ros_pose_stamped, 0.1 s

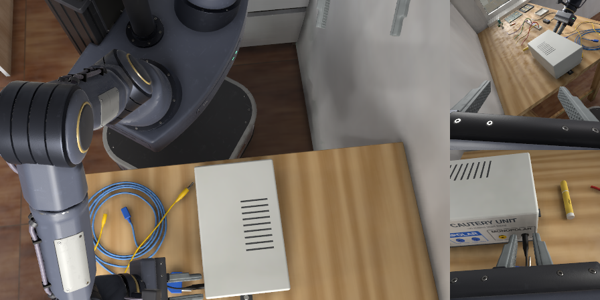R 365 -446 58, 63 43 -64, 57 -82 0, 25. L 407 34 300, 29 -81 -51, -90 -6 -42, 110. Camera 412 -410 922, -14 25 -96, 88 48 0
right_pose: {position: {x: 0.3649, y: -0.4455, z: 0.0585}, orientation: {x: -0.866, y: -0.268, z: -0.404, w: 0.126}}
right_gripper: {position: 0.0246}
left_pose: {position: {x: 0.4072, y: 0.0339, z: 0.2998}, orientation: {x: 0.561, y: -0.663, z: 0.464, w: 0.172}}
left_gripper: {position: 0.1100}

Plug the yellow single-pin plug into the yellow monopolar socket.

right_pose: {position: {x: 0.3502, y: -0.4447, z: 0.0787}, orientation: {x: -0.861, y: -0.283, z: -0.401, w: 0.134}}
left_pose: {position: {x: 0.4068, y: 0.0338, z: 0.3000}, orientation: {x: 0.560, y: -0.663, z: 0.465, w: 0.172}}
